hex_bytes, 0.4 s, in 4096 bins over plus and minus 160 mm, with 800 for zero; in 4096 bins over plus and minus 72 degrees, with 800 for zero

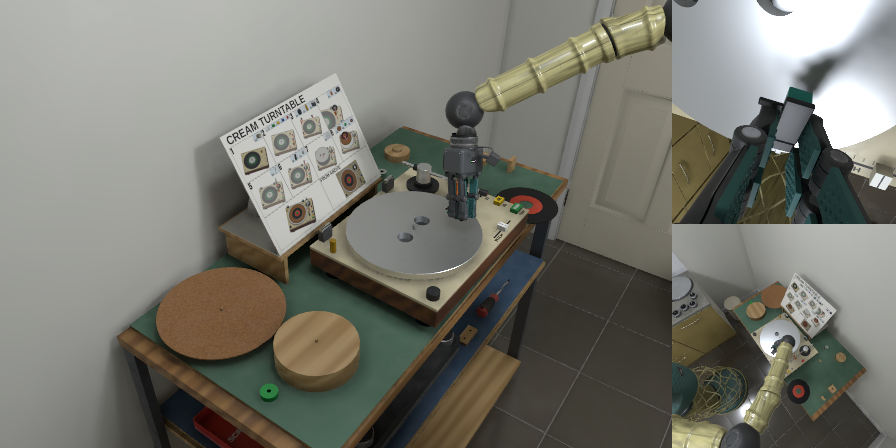R 285 869 1201, 1 91 -41, 76 26 60, 17. Base. Camera 1042, -1 60 80, 100 1 0

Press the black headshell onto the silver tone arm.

8018B1774BA3887B23FFF800800800
